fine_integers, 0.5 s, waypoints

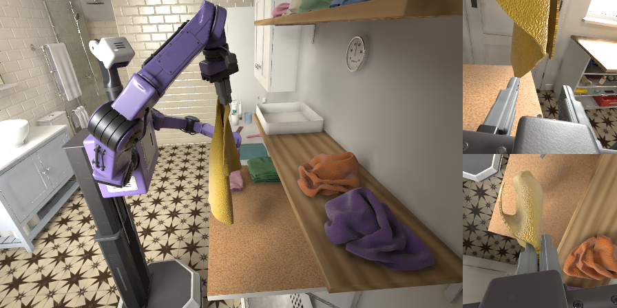R 441 -238 1457, 15 17 -97, 86 47 22, 6. L 443 -44 1097, -32 -93 -18, -95 32 0, 50. Base. Camera 375 -940 1647, 10 88 -47, 99 -13 -3
44076,-23829,145728,15588,26536,3551,620,44316,-4432,109722,10690,-14946,8918,4987,0,0,0

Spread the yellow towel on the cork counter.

44068,-23831,145744,15580,26543,3552,416,44048,-4586,109714,10790,-14846,9004,4987,-27,0,4
